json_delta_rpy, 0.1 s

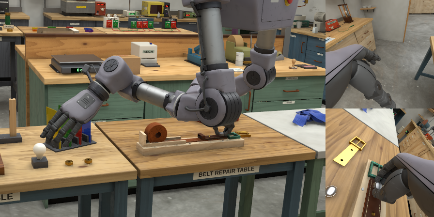R 304 -456 57, -1 1 -100, -70 -71 0, 17, tips 15 31 124, 22 62 126, 5 62 126, -11 40 61, -27 37 56. L 328 412 247, 48 9 -87, 17 -98 0, 96, tips 15 12 123, 26 -105 124, 5 -106 125, -16 -106 122, -40 -102 103. Base. Camera -661 1327 682, 56 -79 -26, -80 -59 6

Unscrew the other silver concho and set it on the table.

{"right": {"rotation": {"roll": 0.0, "pitch": 0.1, "yaw": 11.6}, "grip": 0.02, "ring": {"ring_x": 0.0, "ring_y": 0.5, "ring_z": -1.0}, "little": {"little_x": 0.0, "little_y": 0.5, "little_z": -1.2}}}
